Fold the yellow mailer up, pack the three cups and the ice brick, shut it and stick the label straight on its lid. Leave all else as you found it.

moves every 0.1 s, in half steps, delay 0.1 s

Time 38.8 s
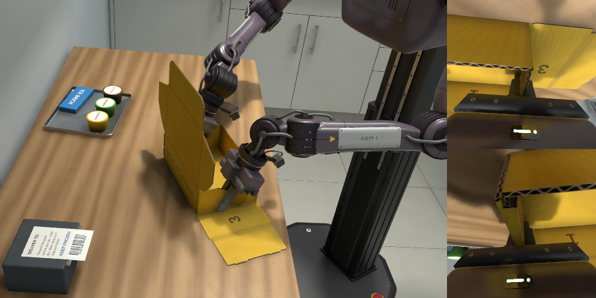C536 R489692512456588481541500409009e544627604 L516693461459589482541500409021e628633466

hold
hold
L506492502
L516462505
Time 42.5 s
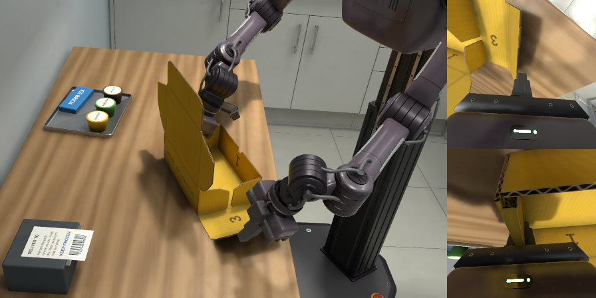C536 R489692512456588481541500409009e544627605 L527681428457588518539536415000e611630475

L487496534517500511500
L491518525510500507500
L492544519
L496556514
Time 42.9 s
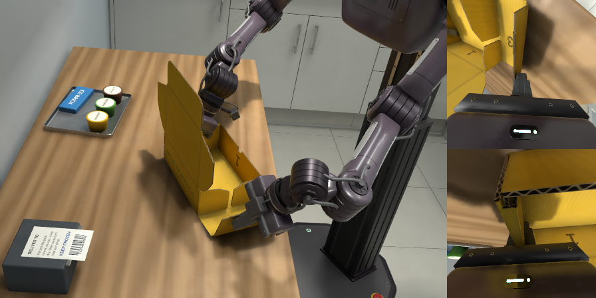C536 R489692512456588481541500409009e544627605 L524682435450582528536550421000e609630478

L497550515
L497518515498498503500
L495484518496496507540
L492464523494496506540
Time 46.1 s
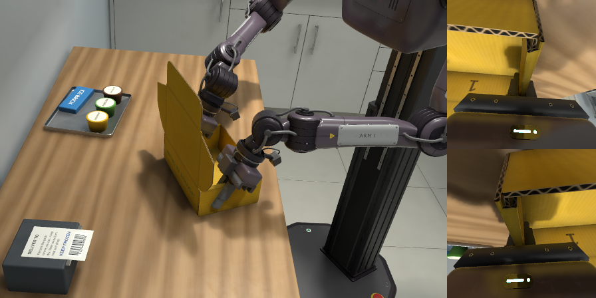C536 R489692512456588480541500409009e544627604 L513689459454586479542500409009e628636472

L506512502
L508520503
L511526502
L511530502
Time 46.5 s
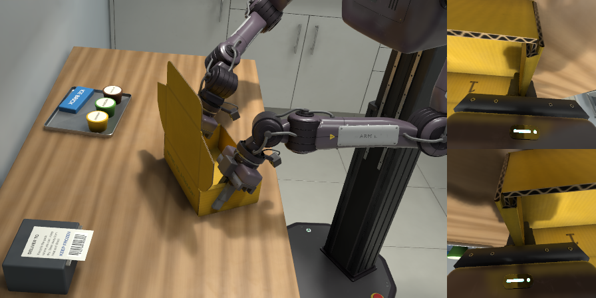C536 R489692512456588480541500409009e544627604 L513690459454586479542500409009e629636472

L512540503
L514548504
L514546504
L512540503
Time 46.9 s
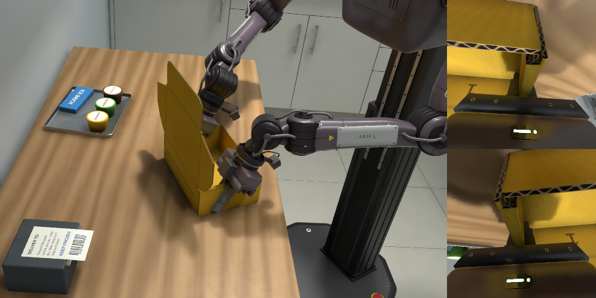C536 R489692512456588480541500409009e544627604 L513692460455587479542500409010e628635473

R500508500 L508526503
L505510503
L503508502
hold
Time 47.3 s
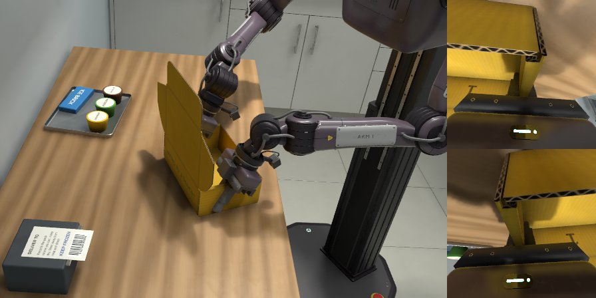C536 R489692512456588480541500409009e544627604 L514692460457588480542500409009e628636473

L503506502
hold
R502500501500500500500 L502500501500500500500
hold
hold
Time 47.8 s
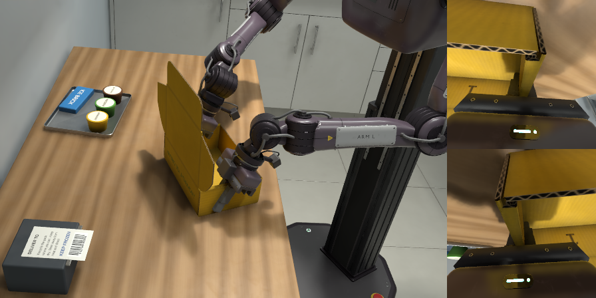C536 R489692512457588481541500409009e544627604 L514692460458589480542500409009e627636473

R500498500
R503498499500500500500 L503498499500500500500
hold
R502498501
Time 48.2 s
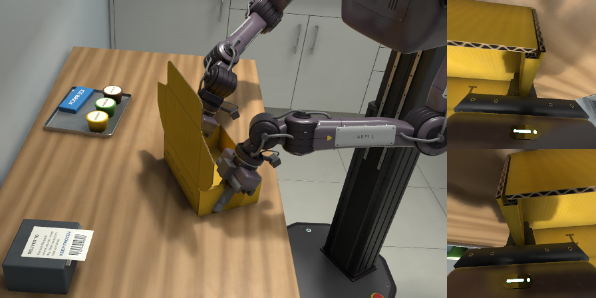C536 R489692512458589481541500409009e545628604 L514692460459589481542500409009e627636474

hold
R502498501499500502519 L502498501499500502519
hold
hold
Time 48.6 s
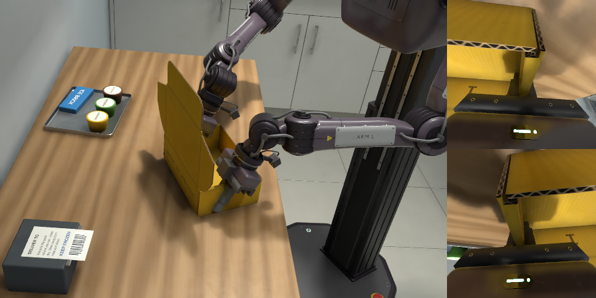C536 R489692512457588480541500409009e544627604 L514692460458589481541500409009e627636474

hold
hold
hold
hold
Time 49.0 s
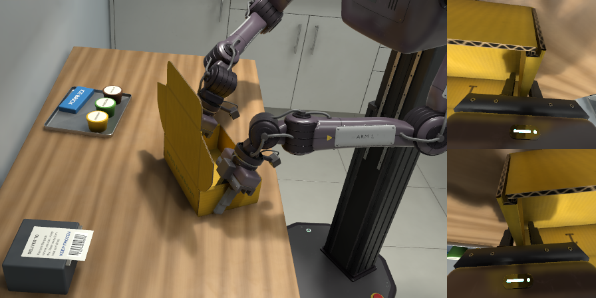C536 R489691512457588480541500409028e544627604 L514692460458589481541500409028e627636474

R505476503498500506500 L507474504497498508500
R513440506497502508500 L515434510496498509500
R519412522498500503500 L524406511499514509500
R516402544500498500500 L528396504501536513500
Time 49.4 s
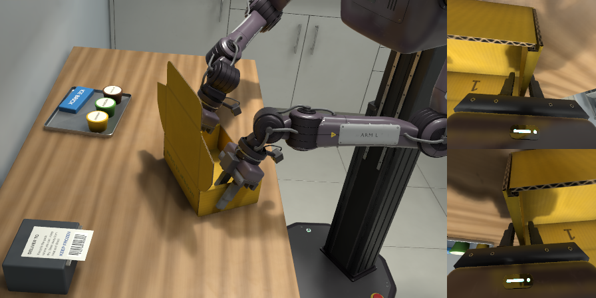C536 R491683513455587479541500409028e547628608 L515682461454587480541500409028e633637474

R509426544 L526424498500534512500e520512532
R501466524 L514468497e503498485
Le495486449
Le493480438
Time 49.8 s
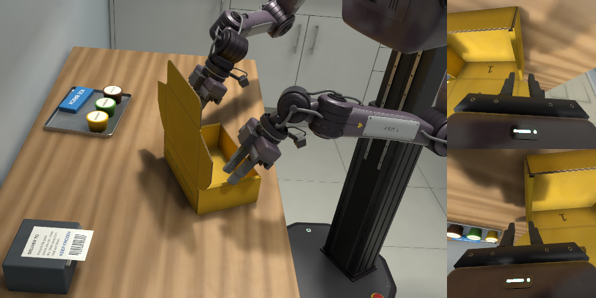C536 R493671520455587479542500409028e554632608 L520669461446583488524502403028e636638476

Le491476437
L503498502e490472436
L503496502502502501500e488468435
Le485464435
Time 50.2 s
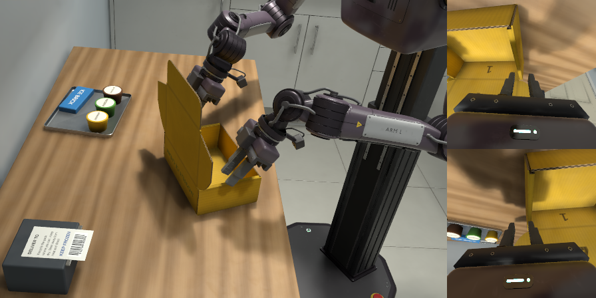C536 R492671519455587479542500409028e554632608 L519670461446583489524502403028e635631458

R500498514500498500540e497496508 L509490497501508503540e496460437
R491492561500496500540 L530460484501528510540e531464442
R478490603500496500540 L548432471502548516540e557464446
R461498613501496498540 L549428458501556517540
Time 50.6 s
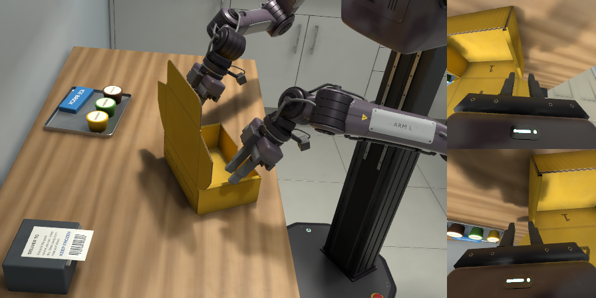C536 R491670525455587479543500410028e555631612 L521666459443582494514503401028e637625448

R438506593501494498536 L526438443502558518537
R408516549501494498500 L479464431502558518500
R384520509501496498500 L441484425502554518500
R376520485501496498500 L431494433502550516500
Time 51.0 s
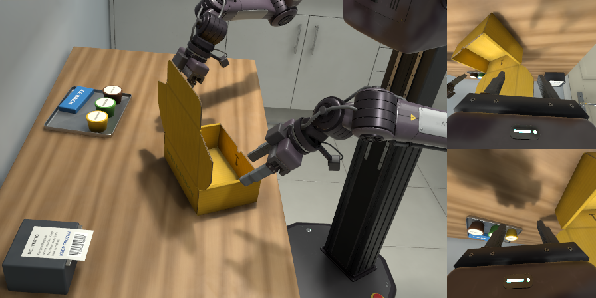C536 R478671544457587477547500412068e555627620 L526654448435573521472503404078e643616438

R382516475501496498500 L447494450501540513500
R391512476500496500500 L478492476500520507500e451466487
R402508478500496500500
R412506480502496501500 L509496501499500502500
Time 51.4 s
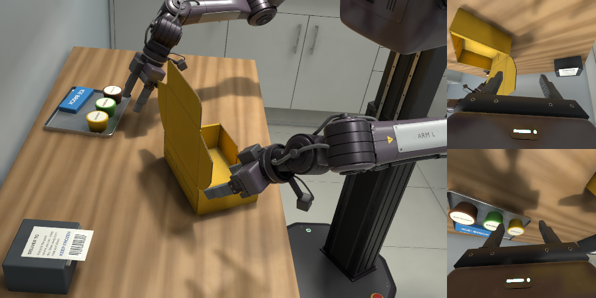C536 R448677539460588476550499413074e535621604 L514653436438567541445500416079e627608434

R428506481
R462504489
R491502496
L503498502
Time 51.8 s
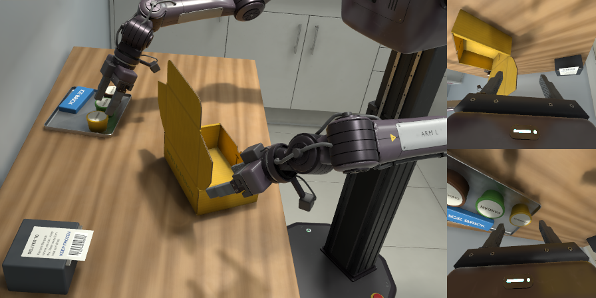C536 R435678536460589476551500414074e529616597 L514653436438567541445500416079e627608434

hold
R504496501
hold
L503498502
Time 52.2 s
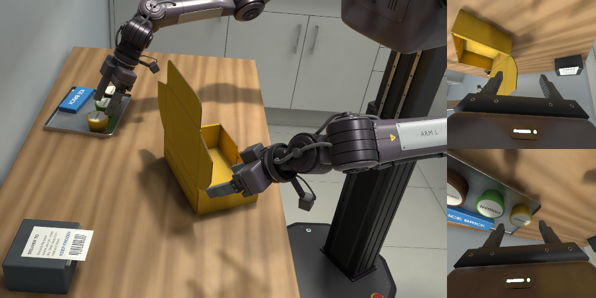C536 R435678537460588476551500414074e529616597 L515653437438567541445500416079e628608434

R503496499 L503498502
R504496501
hold
hold
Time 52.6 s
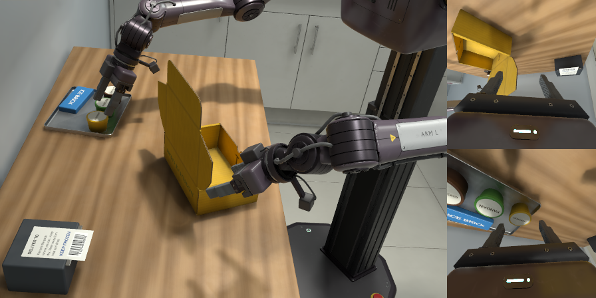C536 R435678536460588476551500414074e529616597 L515653437438567541445500416079e628608434

R484534495
R470566487500500500482
R476552489
R489522495
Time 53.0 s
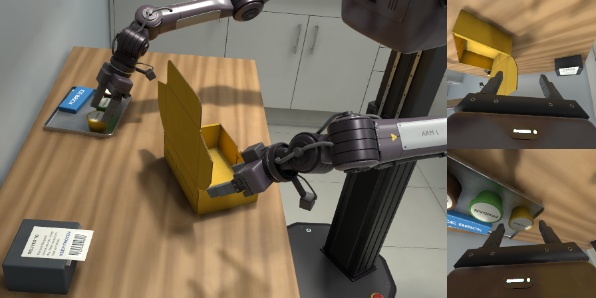C536 R431687535460589476551500414074e526614589 L515653437438567540445500416079e628608434

R500504500499500502500
hold
hold
hold
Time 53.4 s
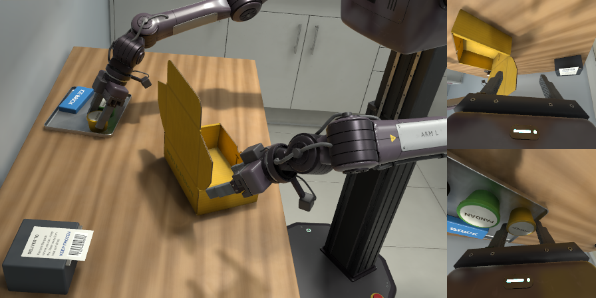C536 R430689534460588476551500414058e526614589 L515653437438567541445500416079e628608434

hold
hold
hold
hold
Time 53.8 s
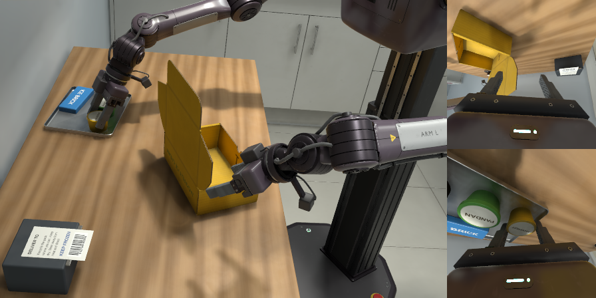C536 R430689534460588476551500414058e526613589 L515653437438567541445500416079e628608434

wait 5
R503496502
hold
hold
hold
R506454502
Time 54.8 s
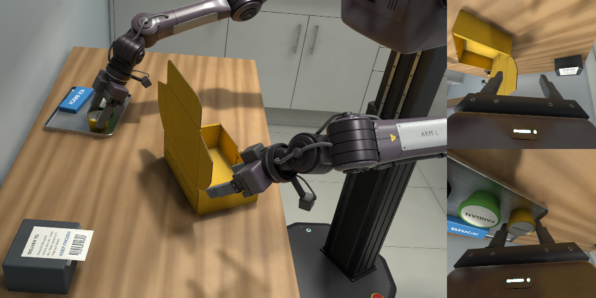C536 R430688534460588476551500414058e526613589 L515653437438567541445500416079e628608434

R514412504500498500500
R547406512500488500500
R586430523500476500500
R610456529500466500500
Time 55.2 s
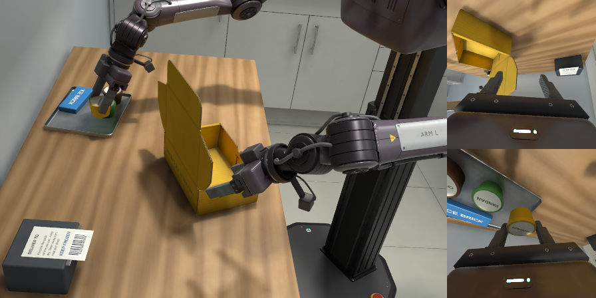C536 R434675535461588475554500416058e528615596 L515653437438567541445500416079e628608434

R622476533500458500500
R628488532498454499500e544510579
R628490532499452497500
R626488530501452498500e534480582
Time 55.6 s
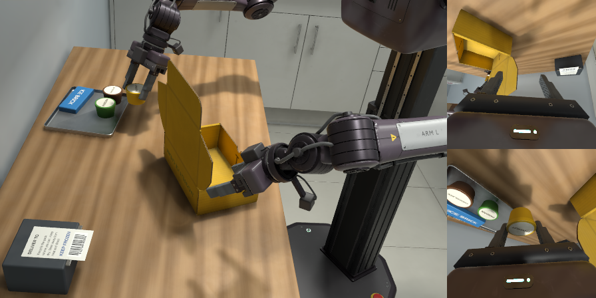C536 R463668543471588463579500438058e541620618 L515653437438567541445500416079e628608434

R625488520500452500500e521456588
R616490481498452499500e498458554
R601492437499452497500e472472506
R578494403501452498500e449486461
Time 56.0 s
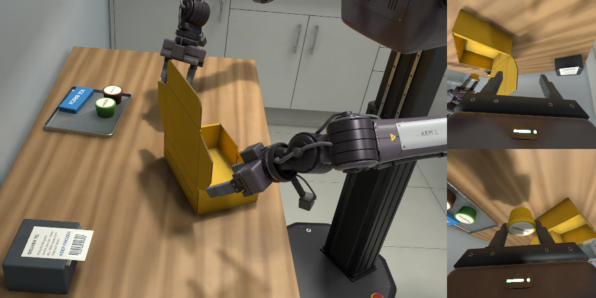C536 R488666542485588455595500470058e542612630 L515652437438567541445500416079e628608434

R563496386500452500500e439494433
R554494382498454499500e435492417
R554494385498454499500e436486408
R556494386500454500500e440480398
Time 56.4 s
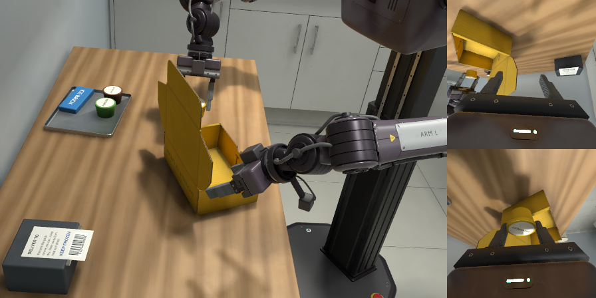C536 R500665517502588453600500505058e529610614 L514653436438567541445500416079e628608434

R556492386500454500500e447476388
R554492385500460500500e461478381
R552496388500468500500e481488380
R551510394500482500500
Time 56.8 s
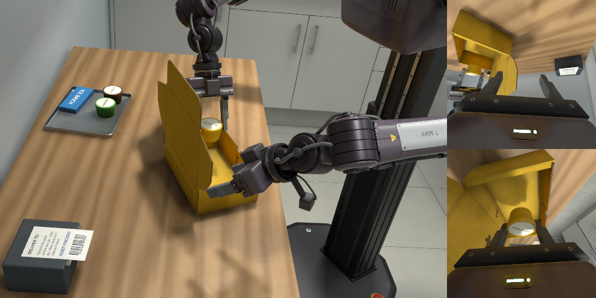C536 R512665492517588457593500536058e520606589 L515653437438567540445500416079e628608434

R544526407499494502500
R529552442
R513572477
R503576499
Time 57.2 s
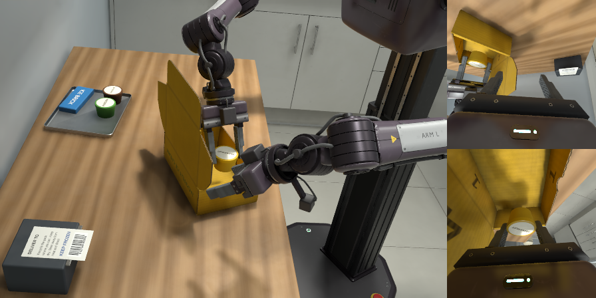C536 R520673474519589458591500542058e524609576 L515653436438567541445500416079e628608434

R499564504
R501550506
R501536503
R501518503
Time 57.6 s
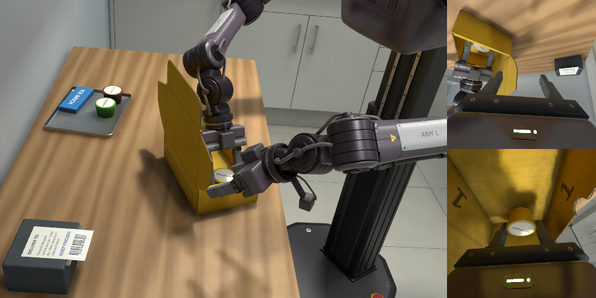C536 R520687474519588457591500541058e526612575 L515653436438567541445500416079e628608434

R501504503
hold
hold
hold
hold
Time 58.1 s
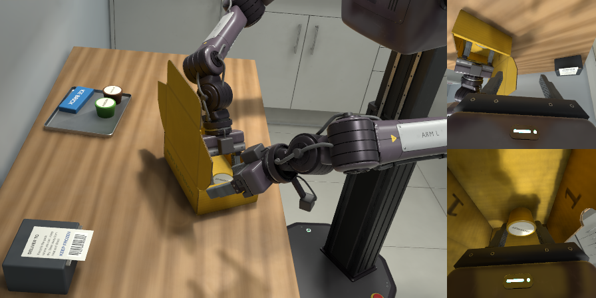C536 R520688474519588457591500541058e527612575 L515653436438567541445500416079e628608434

R499498504
hold
hold
hold
R501498503500500500514
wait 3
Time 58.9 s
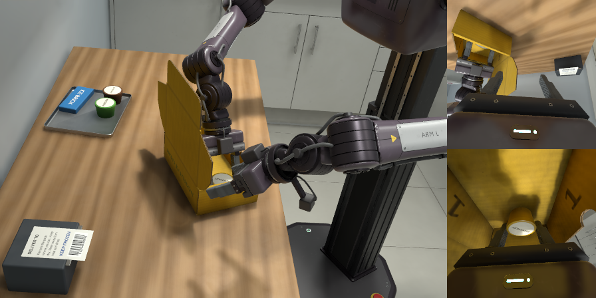C536 R519688474519588457591500541058e527612575 L515653436438567541445500416079e628608434

hold
hold
R501474506
R500432507
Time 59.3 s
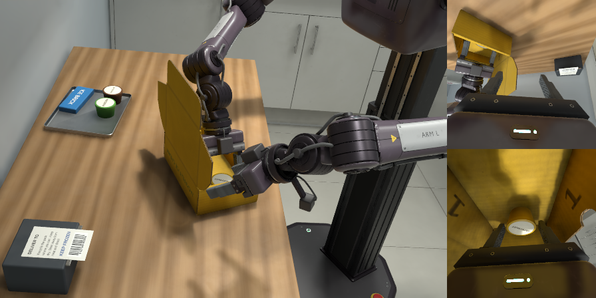C536 R519686475519588457591500541072e526612575 L515653436438567541445500416079e628608434

R490410527500502500500
R476416561500506500500
R463442593501518498503
R453472611501532498500
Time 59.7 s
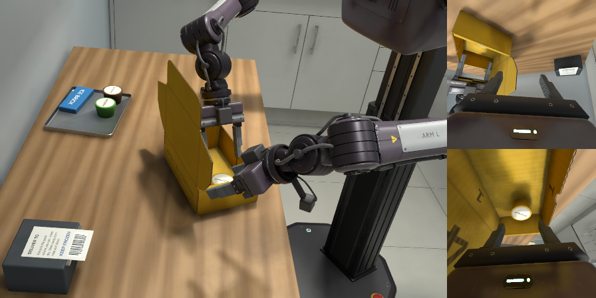C536 R514670486516589456594500535072e522608588 L515653436438567541445500416079e628608434

R451494618501540498500
R451502618501542498500
R452502617503542499500e517476605
R452502617503542499500
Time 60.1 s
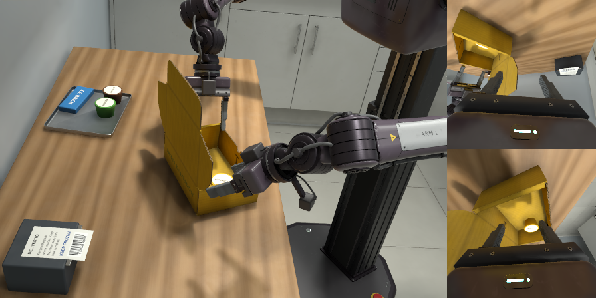C536 R503669511502589455600499504075e525606613 L515653437438567541445500416079e628608434

R450502616503542499500
R450502616503542499500
R443502611503542499500
R434504603501542498500
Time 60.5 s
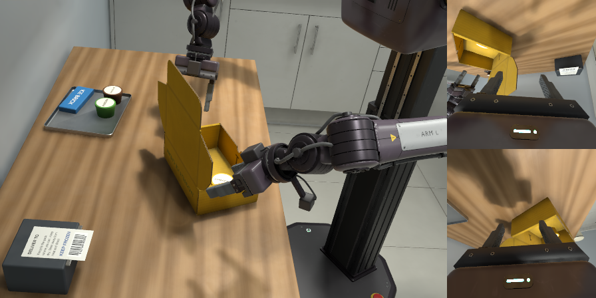C536 R492670537489590458596499472075e531596633 L515653437438567541445500416079e628608434

R418508585501542498500
R398512560503542499500
R385516539504542501500
R383516526503542499500
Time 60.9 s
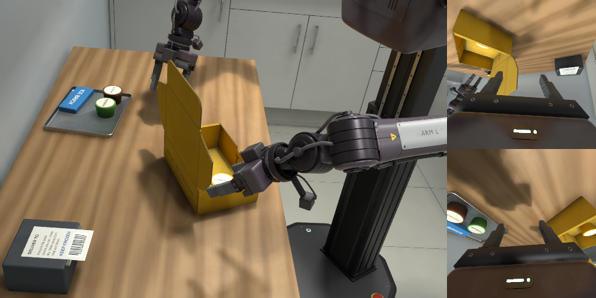C536 R470672551477591465582499443075e531595634 L515653437438567540445500416079e628608434

R382516518503540499500
R387514514502540501500
R397512514503532502500
R410512513503518502500
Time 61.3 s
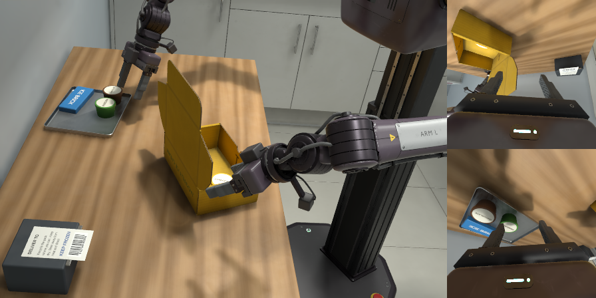C536 R445676555469591474563499422075e525600620 L515653437438567540445500416079e628608434

R437508509502508501500
R474502502
R497496498
hold
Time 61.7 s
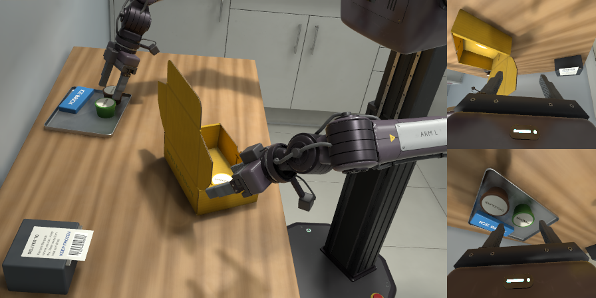C536 R436678557468591476560500420075e522600613 L515653437438567541445500416079e628608434

hold
hold
hold
R504500498
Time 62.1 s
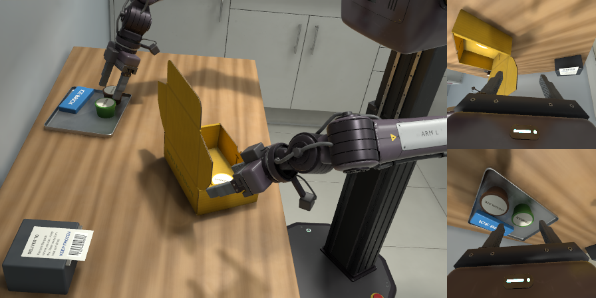C536 R436677556467591476560500420075e522600613 L515653437438567541445500416079e628608434

R505498496
hold
L504498501
hold
R502502501
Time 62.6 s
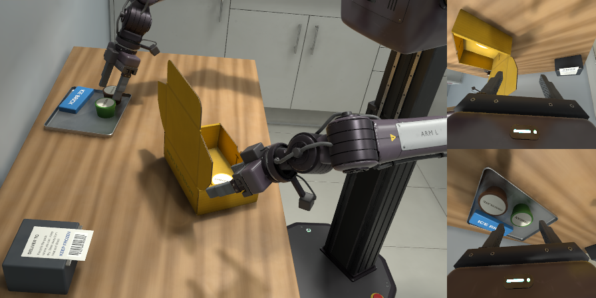C536 R436678556467591476560500420075e522600613 L515653437438567541445500416079e628608434

R491532492
R479562481500500500481
R483554482
R494526491
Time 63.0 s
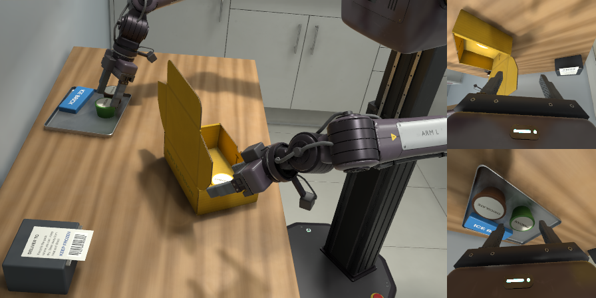C536 R433687553468591476560500420075e520603603 L515653437438567540445500416079e628608434

R501506498
hold
hold
hold
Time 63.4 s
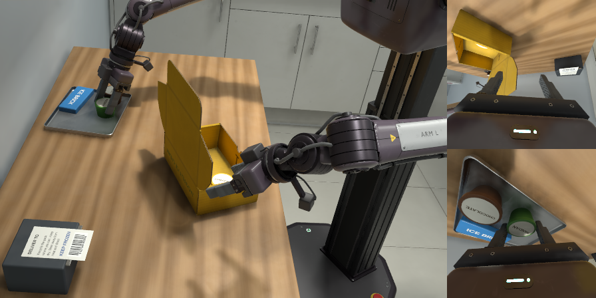C536 R432689553467591476560500420058e520603602 L515653437438567541445500416079e628608434

hold
hold
hold
hold
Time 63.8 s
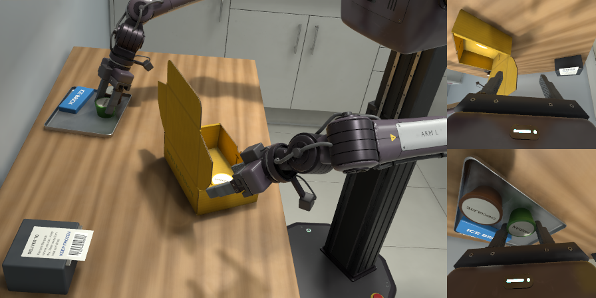C536 R432689553467591476560500420057e520603602 L515653437438567541445500416079e628608434

hold
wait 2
R505496503
hold
hold
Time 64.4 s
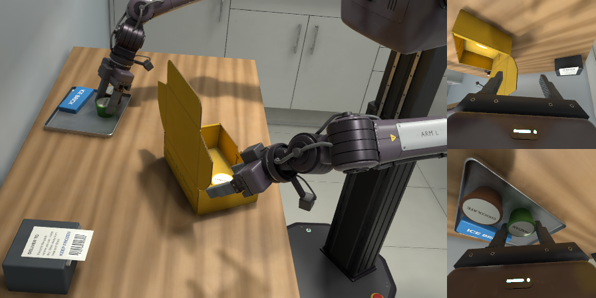C536 R432689553467591476560500420057e520603603 L515653437438567541445500416079e628608434

R504496501
hold
R504476501
R507432500
R530406498500492500500e500472550
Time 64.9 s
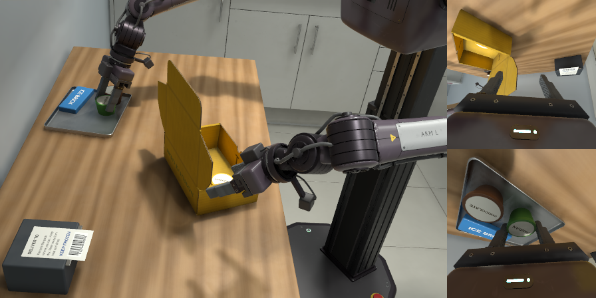C536 R433682553467591476560500420057e520602606 L515653437438567541445500416079e628608434

R573416495500476500500
R610444493500462500500
R628468491500454500500
R635482491498450499500
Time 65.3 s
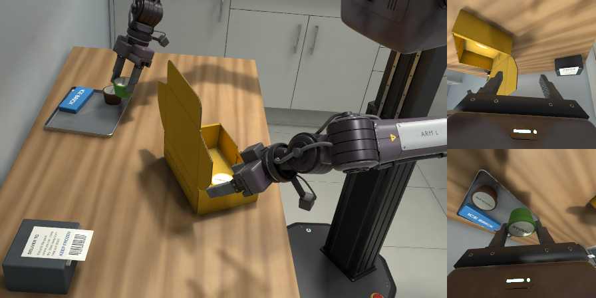C536 R453669552474591469578501437057e526597624 L515653437438567541445500416079e628608434

R638488490499448497500
R636488482501448498500
R631488469500448500500
R616490445498448499500
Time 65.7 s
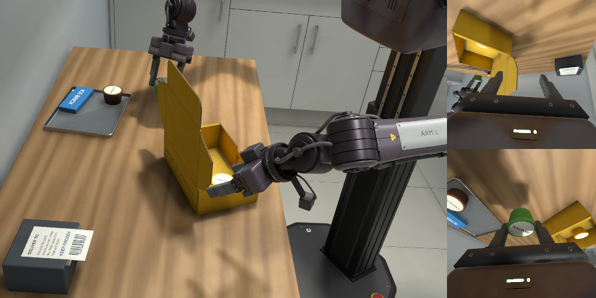C536 R478667548486592462594501466057e530593634 L515653437438567541445500416079e628608434

R593492410498448499500
R570494386498448499500
R558494375501448498500
R557494374501450498500e454524381
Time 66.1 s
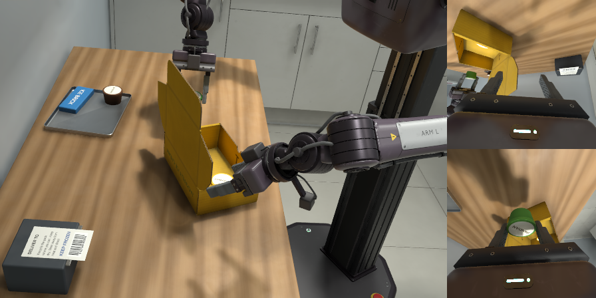C536 R498665525504591460600500510057e525601620 L515653437438567541445500416079e628608434

R558492375500450500500e450490380
R555496383499458502500e460486383
R552506388499474502500
R544530407500488500500
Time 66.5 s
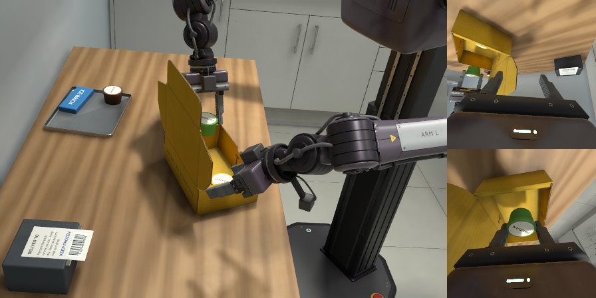C536 R509666498516591463592500539057e517600595 L515653436438567541445500416079e628608434

R527560444
R512578479
R503576499
R501564506
